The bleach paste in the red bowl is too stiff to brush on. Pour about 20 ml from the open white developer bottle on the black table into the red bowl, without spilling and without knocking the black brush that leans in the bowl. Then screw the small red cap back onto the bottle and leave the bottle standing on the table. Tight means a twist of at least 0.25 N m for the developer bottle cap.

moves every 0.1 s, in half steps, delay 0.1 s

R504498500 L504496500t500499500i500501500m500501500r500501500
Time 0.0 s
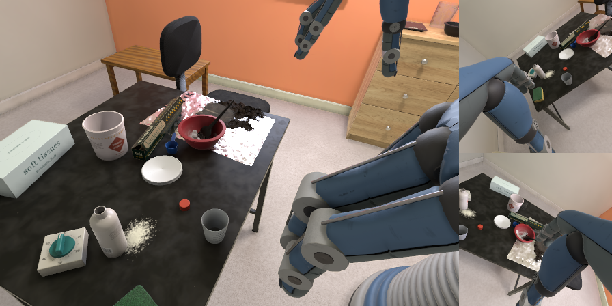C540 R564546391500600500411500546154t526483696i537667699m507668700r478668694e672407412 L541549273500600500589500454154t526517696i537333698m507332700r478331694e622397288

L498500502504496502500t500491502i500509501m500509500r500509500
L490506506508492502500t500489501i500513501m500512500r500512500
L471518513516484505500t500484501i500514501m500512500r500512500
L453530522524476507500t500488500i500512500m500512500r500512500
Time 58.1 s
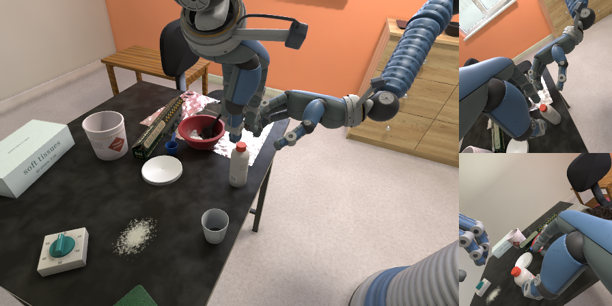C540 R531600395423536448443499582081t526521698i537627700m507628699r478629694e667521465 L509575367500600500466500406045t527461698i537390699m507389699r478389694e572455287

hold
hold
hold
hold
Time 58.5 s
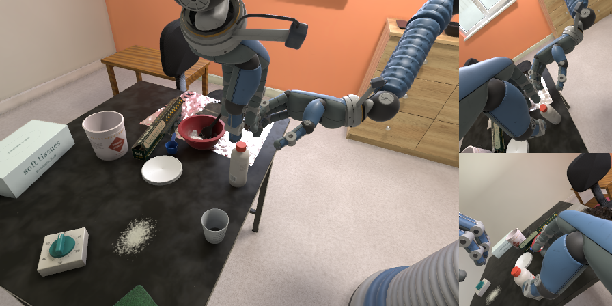C540 R531600395423536448443499582081t526521698i537627700m507628699r478629694e667521465 L509575367500600500466500406045t527461698i537390699m507389699r478389694e572455287

hold
hold
hold
hold
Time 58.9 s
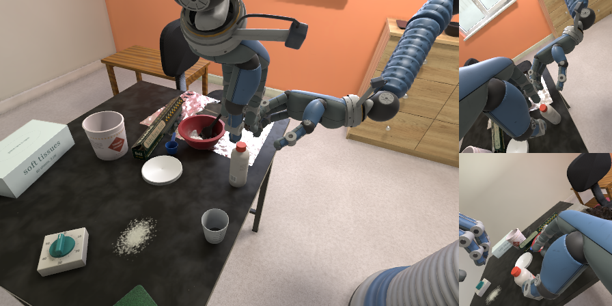C540 R531600395423536448443499582081t526521698i537627700m507628699r478629694e667521465 L509575367500600500466500406045t527461698i537390699m507389699r478389694e572455287

done
